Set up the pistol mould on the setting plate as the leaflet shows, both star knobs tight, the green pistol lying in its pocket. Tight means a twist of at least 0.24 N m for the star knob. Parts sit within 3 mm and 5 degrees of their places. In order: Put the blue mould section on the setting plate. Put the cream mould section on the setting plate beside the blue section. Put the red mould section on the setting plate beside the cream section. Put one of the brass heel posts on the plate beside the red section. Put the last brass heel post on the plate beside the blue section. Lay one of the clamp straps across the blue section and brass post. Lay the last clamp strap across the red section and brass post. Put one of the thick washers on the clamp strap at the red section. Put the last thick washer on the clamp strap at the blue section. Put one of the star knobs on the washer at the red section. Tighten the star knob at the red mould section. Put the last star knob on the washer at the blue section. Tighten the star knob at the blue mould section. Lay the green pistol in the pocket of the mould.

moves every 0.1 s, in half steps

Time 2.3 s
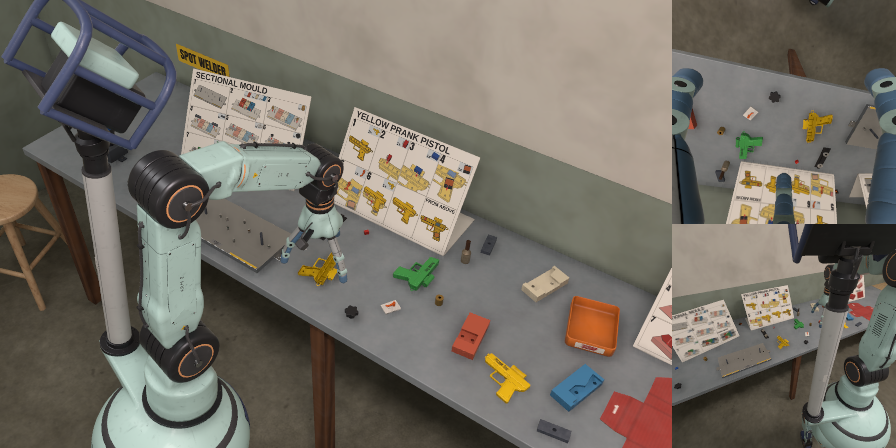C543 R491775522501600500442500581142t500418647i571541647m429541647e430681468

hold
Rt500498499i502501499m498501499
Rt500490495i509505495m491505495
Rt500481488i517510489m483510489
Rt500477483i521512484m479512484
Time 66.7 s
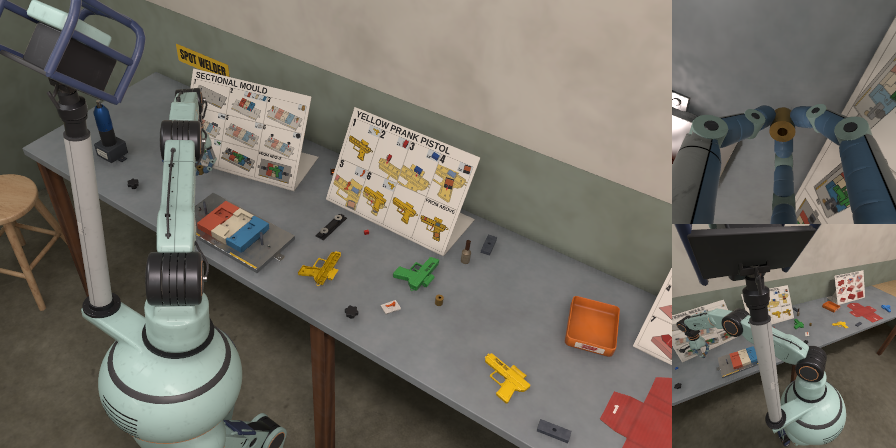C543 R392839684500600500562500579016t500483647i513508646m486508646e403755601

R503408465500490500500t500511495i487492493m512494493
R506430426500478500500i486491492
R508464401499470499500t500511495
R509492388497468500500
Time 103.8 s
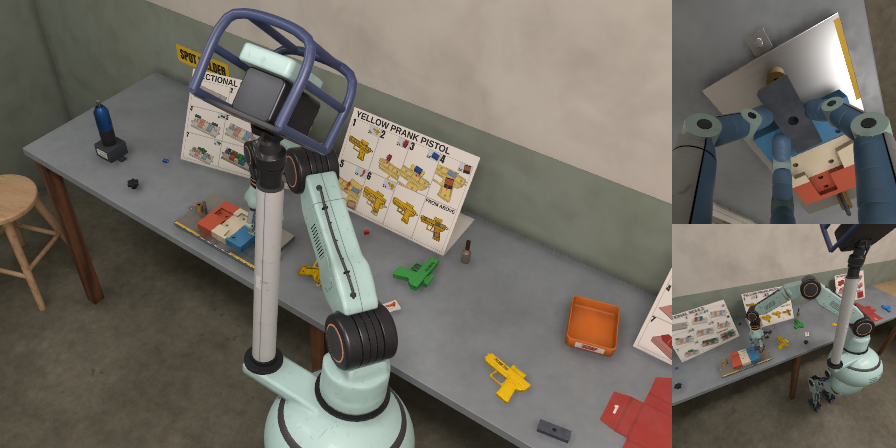C543 R447837612495600493400496508027t500481645i525514647m484507643e485734548

R501508501494504500500
R501508501
R500510500
R500510500
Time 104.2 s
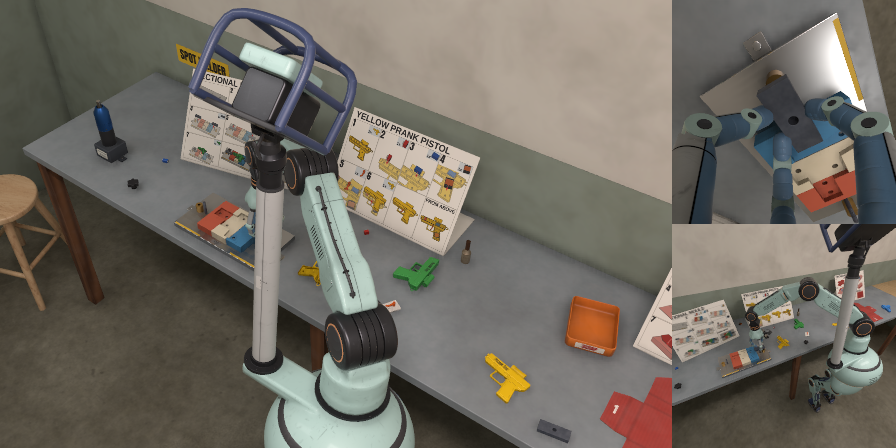C543 R447839612495599490401496510027t500481645i525514647m485507644e485737549

R500510500
R500510500
R501510499
R501510499
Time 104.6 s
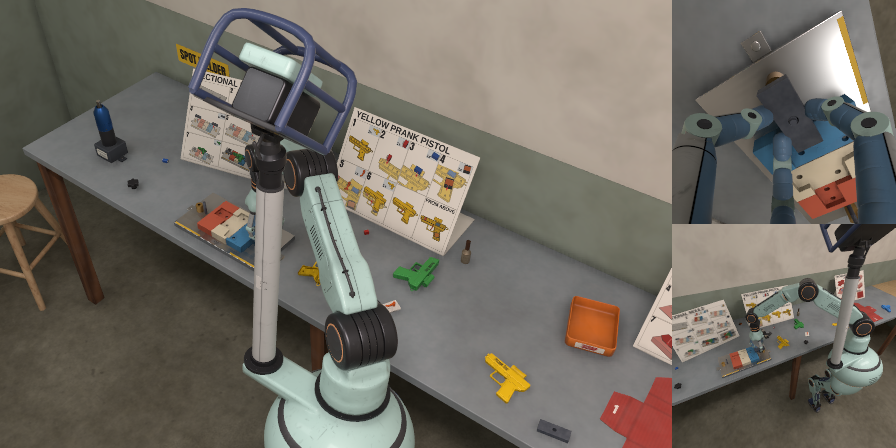C543 R447841612495599490401496510027t500481645i525514647m485507644e484738550

R500510500
R500510500
R500510500
R500500500i483491493m506499497
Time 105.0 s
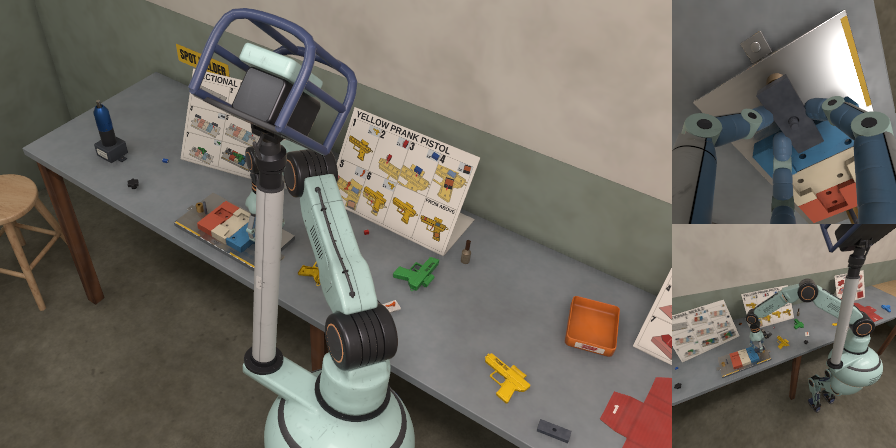C543 R447843612495599490401496510027t500481644i526514647m485507643e484739550

hold
hold
hold
hold
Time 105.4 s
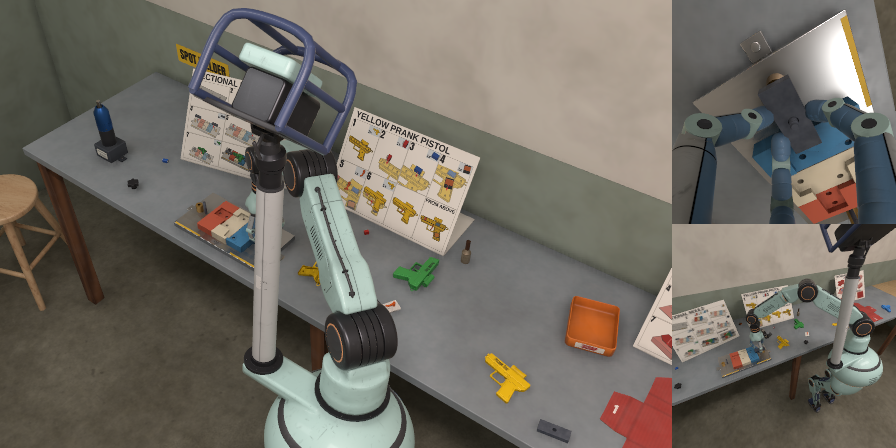C543 R447843612495599490401496510027t500481644i525515647m484506643e484738550

hold
Rt500505498i486489494
Rt500502499i493495497m503500499
Rt500499500i500501500m499500500
Rt500498500i502501500m498501500
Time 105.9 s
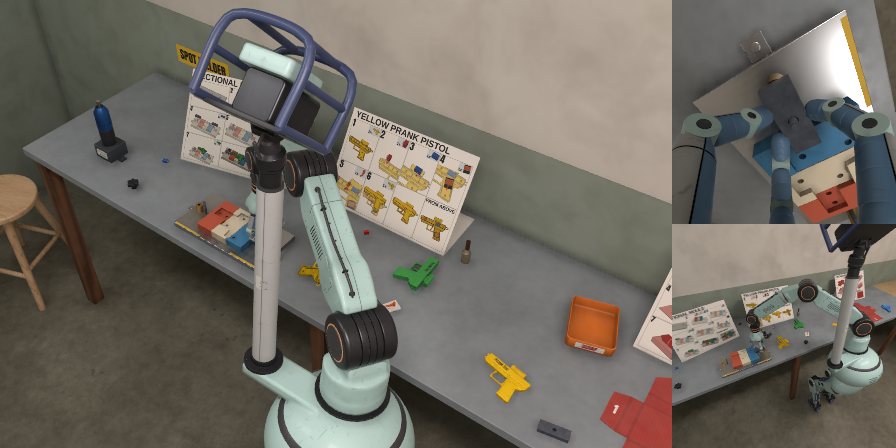C543 R447843612495599490401496510028t500480645i525516647m484505643e484738550

Rt500496500i503502500m496503500
Rt500486501i509505500m488509502
Rt500485501i508504499m487510502
Rt500489501i503501499m490509502
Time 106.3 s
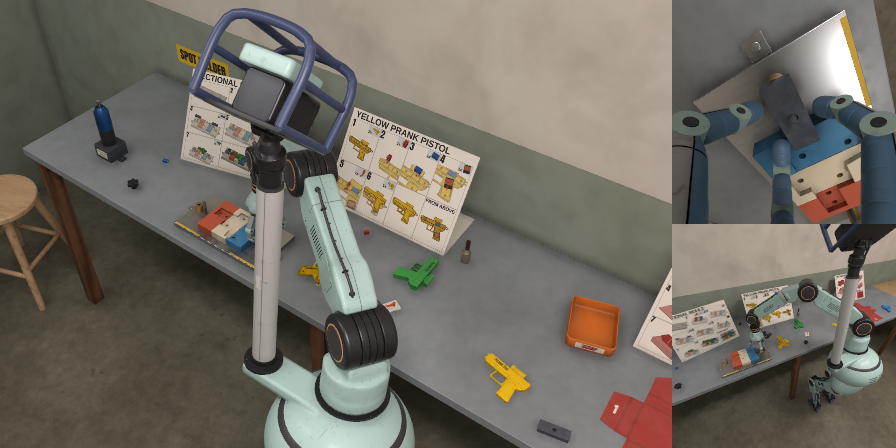C543 R447842612495599490401496510050t500468646i533520647m474512645e484738550

Rm494506502
Rt500498501
hold
hold
R500472500
